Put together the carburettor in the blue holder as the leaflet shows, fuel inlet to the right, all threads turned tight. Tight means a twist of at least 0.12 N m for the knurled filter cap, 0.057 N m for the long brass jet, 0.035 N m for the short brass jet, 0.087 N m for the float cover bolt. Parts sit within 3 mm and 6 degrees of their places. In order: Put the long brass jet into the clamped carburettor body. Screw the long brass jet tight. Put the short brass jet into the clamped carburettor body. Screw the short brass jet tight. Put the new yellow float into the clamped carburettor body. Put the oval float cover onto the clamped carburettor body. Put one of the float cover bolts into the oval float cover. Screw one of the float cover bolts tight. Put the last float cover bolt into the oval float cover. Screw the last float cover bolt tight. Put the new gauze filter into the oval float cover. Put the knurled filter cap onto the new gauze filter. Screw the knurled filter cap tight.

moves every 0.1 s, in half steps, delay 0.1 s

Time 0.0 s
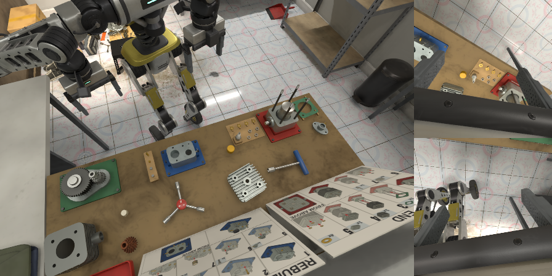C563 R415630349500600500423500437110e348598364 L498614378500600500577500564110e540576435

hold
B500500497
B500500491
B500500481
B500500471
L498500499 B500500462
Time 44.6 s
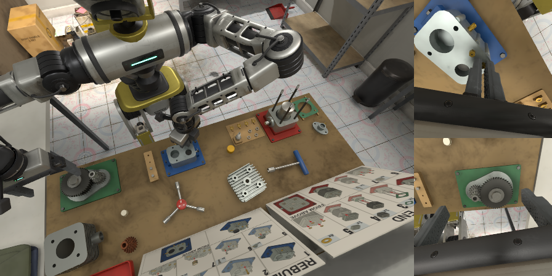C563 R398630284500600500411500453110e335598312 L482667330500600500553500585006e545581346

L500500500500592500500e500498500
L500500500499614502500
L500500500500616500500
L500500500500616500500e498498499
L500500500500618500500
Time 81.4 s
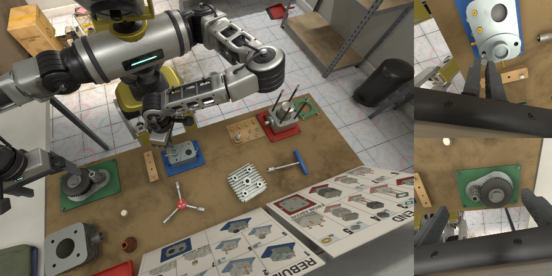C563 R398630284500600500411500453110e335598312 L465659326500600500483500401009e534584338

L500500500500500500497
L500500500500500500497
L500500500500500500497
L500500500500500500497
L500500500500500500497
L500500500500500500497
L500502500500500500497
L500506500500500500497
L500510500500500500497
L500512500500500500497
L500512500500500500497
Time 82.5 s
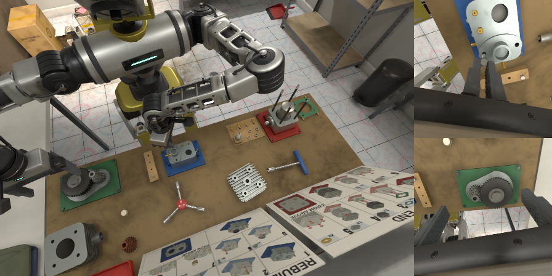C563 R398630284500600500411500453110e335598312 L465660327500600500483500401009e534585338

L500512500500500500497
L500510500500500500497
L500506500500500500497
L500502500500500500497
L500500500500500500497
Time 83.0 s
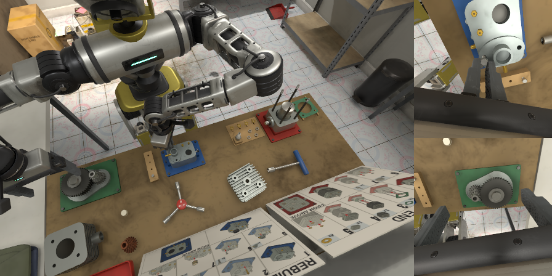C563 R398630284500600500411500453110e335598312 L465663327500600500483500401009e533586337

L500500500500500500497
L500502500500500500497
L500508500500500500497
L500514500500508500497
L501510503500546500500
L502504505500588500500e502498501
L503502506500608500500
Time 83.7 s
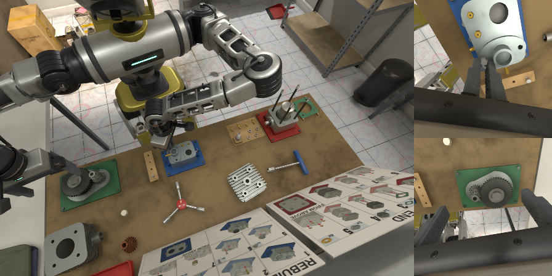C563 R398630284500600500411500453110e335598312 L466665327500600500469500405009e533587337

L503502506502612501500
L506502506502614501500
L507502504500614500500e501496503
L508502502500614500500e501494503
L508502502500614500500e503498504
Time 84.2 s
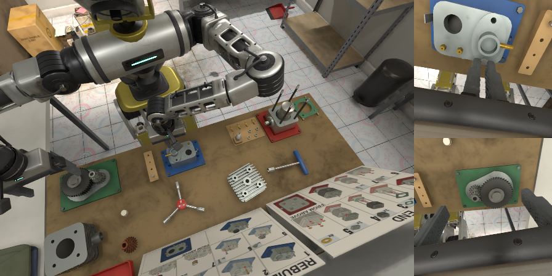C563 R398630284500600500411500453110e335598312 L467665328500600500403500477009e534587338

L507502499500612500500e507500504
L507502499501604498500
L505502498501566498497
L502502501500524500510
L502502501500504500505
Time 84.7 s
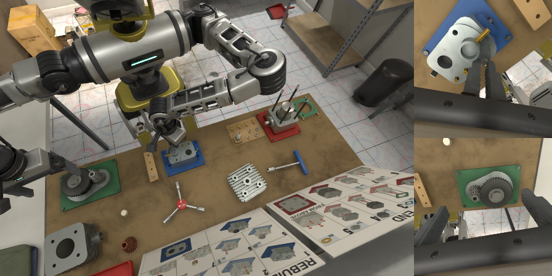C563 R398630284500600500411500453110e335598312 L468665328500600500423500564009e536587339

hold
hold
L500500500500490500500
L497500501500452500500
L494498503500412500500
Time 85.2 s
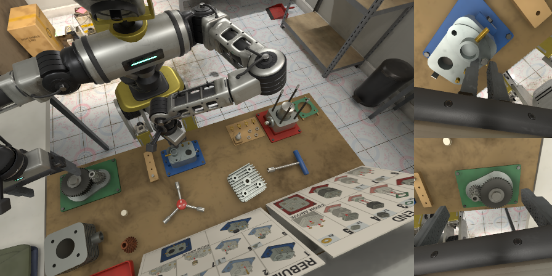C563 R398630284500600500411500453110e335598312 L469665328500600500422500563014e536587339

L492498502500392500500e493494496
L493500501500388500500
L494500499500388500500
L492500498500388500500
L493500496500388500500e493498496
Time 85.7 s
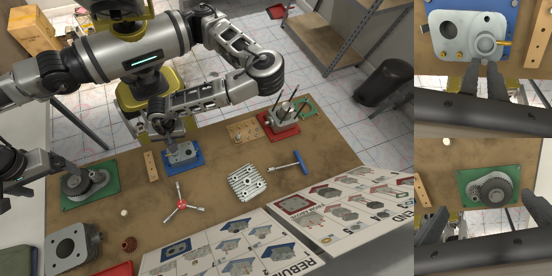C563 R398630284500600500411500453110e335598312 L467665328500600500404500473014e534587338

L493500496500388500500e493496496
L496500495500388500500e495498497
L497500494500396500494
L498500495500436500500
L501500498500476500496
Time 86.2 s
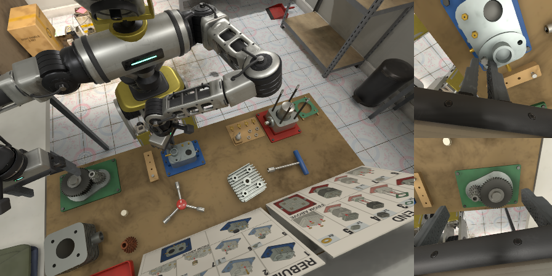C563 R398630284500600500411500453110e335598312 L465665327500600500479500402010e533587337

L500500500
L500500500500508500500
L503500504500548500500
L503500506500588500500
L505500507500608500500e501494503
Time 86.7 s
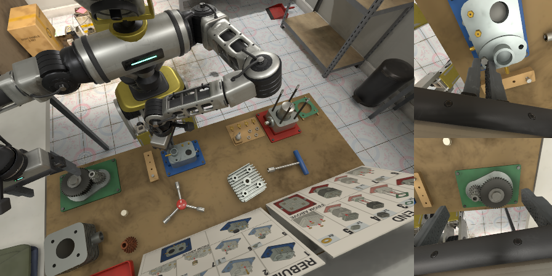C563 R398630284500600500411500453110e335598312 L465665327500600500469500405009e533587337

L506500506500612500500
L507500504501612498500
L508500502501612498500
L508500502500612500500
L507500499500612500500e507494504
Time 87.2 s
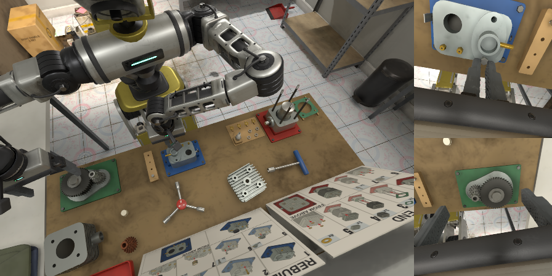C563 R398630284500600500411500453110e335598312 L467665328500600500402500478009e534587338

L508500498500612500500
L506500497500604500500
L504500497500564500500
L503500499500524500510
L500500500500504500505
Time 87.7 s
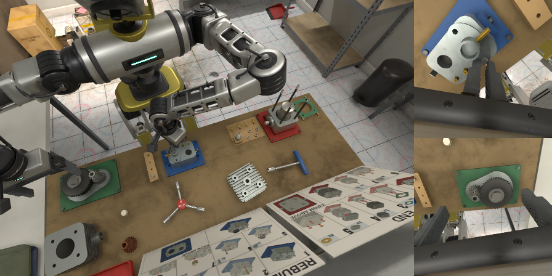C563 R398630284500600500411500453110e335598312 L468665328500600500422500563009e536587339

hold
hold
hold
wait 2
L497500501500454500500
L495500502500408500500e495496497
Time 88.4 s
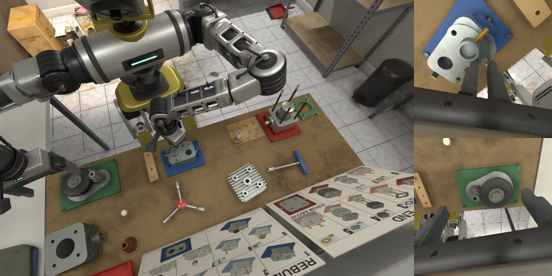C563 R398630284500600500411500453110e335598312 L468665328500600500421500561014e536587338

L492500502500390500500
L493500501500388500500
L493500501500388500500e495498497
L494500499500388500500
L493500496500388500500
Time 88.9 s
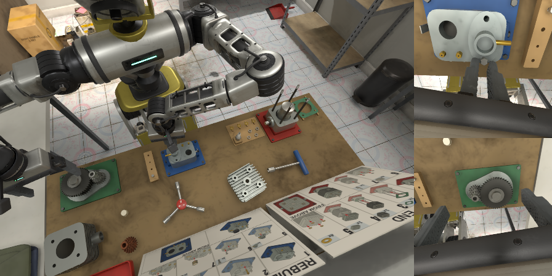C563 R398630284500600500412500453110e335598312 L467665328500600500403500474014e534587338

L494500494500388500500
L495500493500388500500e495496497
L497500494500396500494
L499500497501434498500
L499500497500476500496
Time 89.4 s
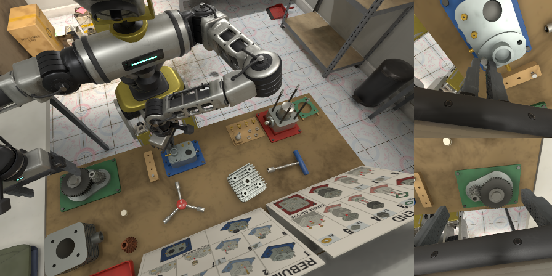C563 R398630284500600500411500453110e335598312 L465665327500600500472500404010e533587337

L500500500
L500500500500508500497
L501500503500546500497
L502500505500588500497
L503500506500608500497
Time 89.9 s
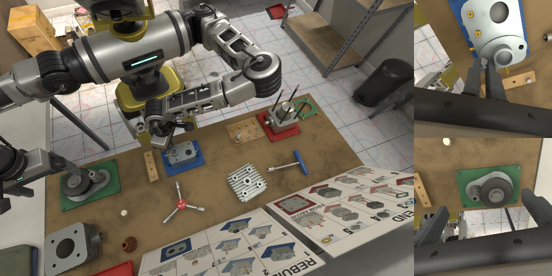C563 R398630284500600500411500453110e335598312 L465665327500600500469500405009e533587337

L506500506500612500497e501494503
L507500504500612500497e503490504
L507500504500612500497
L508500502500612500497
L507500499500612500497
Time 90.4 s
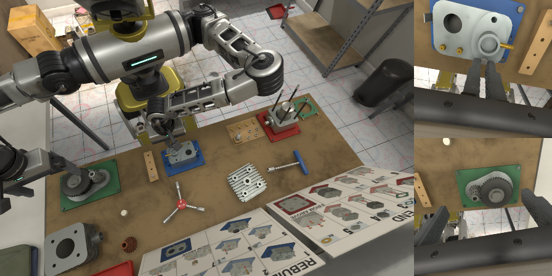C563 R398630284500600500411500453110e335598312 L467665328500600500401500488009e535587338

L508500498500612500497
L506500497500604500497e505496503
L504500497500566500500
L501500498500524500505
L500500500
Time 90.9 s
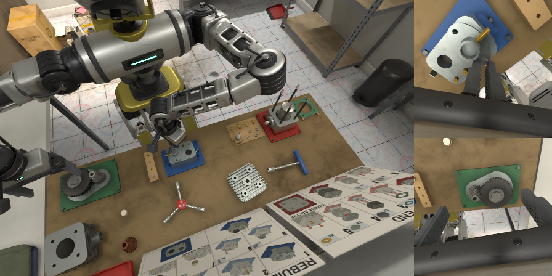C563 R398630284500600500411500453110e335598312 L468665328500600500423500564009e536587339

hold
hold
L500500500501492498500
L497500501501454498500
L494500503500412500500
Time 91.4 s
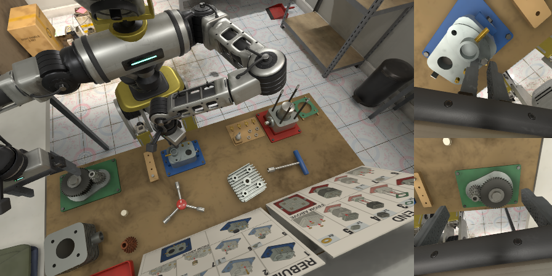C563 R398630284500600500411500453110e335598312 L468665328500600500422500562014e536587338

L494500503500392500500e496496498
L493500501500388500500
L492500498498388499500
L492500498500388500500
L495500497500388500500
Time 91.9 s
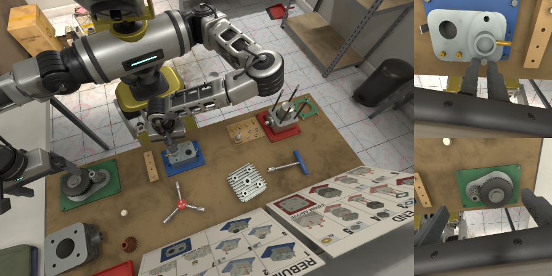C563 R398630284500600500411500453110e335598312 L466665328500600500407500464014e534587337

L496500495500388500500e496494498
L495500493500388500500
L497500494500396500494
L497500496500436500500
L498500499500476500496
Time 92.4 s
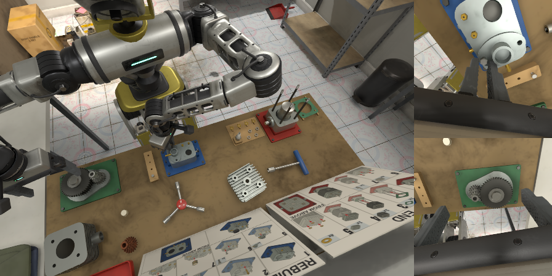C563 R398630284500600500411500453110e335598312 L465665327500600500473500404010e533587337

L500500500
L500500500500508500497
L501500503500548500497
L502500505500590500497
L503500506500608500497e504494502
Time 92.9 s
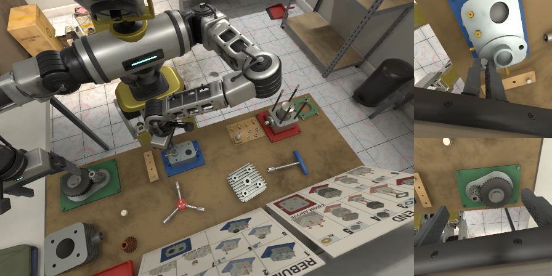C563 R398630284500600500411500453110e335598312 L465665327500600500469500405009e533587337

L506500506500610500497
L507500504500612500497
L507500504500612500497
L508500502500612500497e503494504
L507500499500612500497
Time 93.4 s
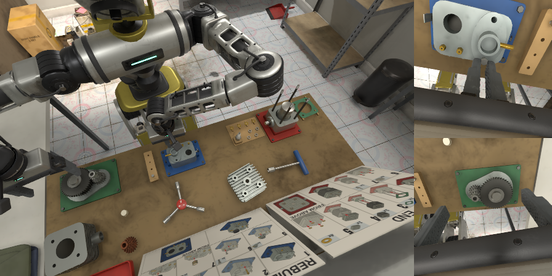C563 R398630284500600500411500453110e335598312 L467665328500600500401500488009e534587338

L508500498500612500497
L506500497500604500497
L504500497500566500500
L503500499500524500505
L500500500
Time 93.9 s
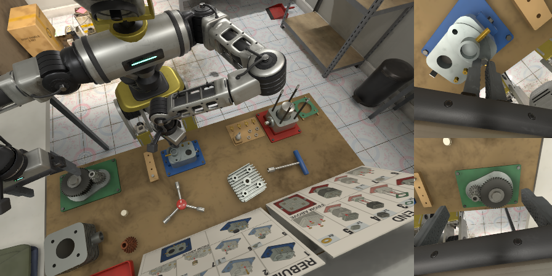C563 R398630284500600500411500453110e335598312 L468665328500600500423500564010e536587339

hold
hold
L497500501500454500500
L494500503500406500500e493496496
L492500502500390500500
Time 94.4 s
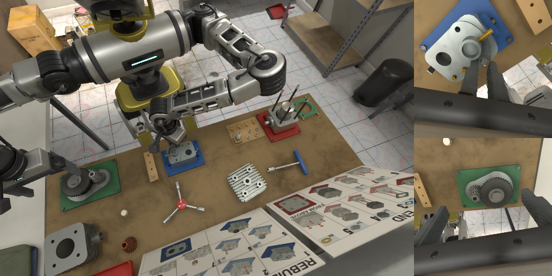C563 R398630284500600500411500453110e335598312 L468665328500600500406500535014e535587338

L493498501500388500500
L494500499500388500500e493500496
L492500498500388500500
L493500496500388500500
L494500494500388500500e495500497
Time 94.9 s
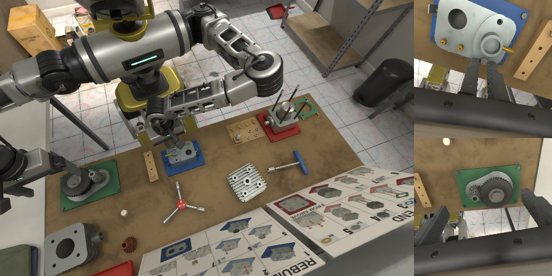C563 R398630284500600500411500453110e335598312 L466665328500600500416500445014e534587337

L497500494500388500500e496498498
L497500494500396500494
L497500496500434500500
L499500497500476500496
L500500500
